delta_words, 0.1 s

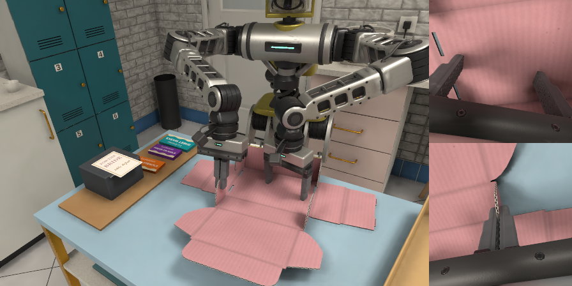R -13 475 620, -9 97 -20, -91 0 42, 2. L 152 519 649, 0 100 0, -71 0 70, 95. Base. Camera 534, -3 50 86, 100 6 0

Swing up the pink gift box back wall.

R right 9 up 1 away 20 tipnear 3 tipleft 1 close 2 L down 16 tipaway 0 open 1 B500500500
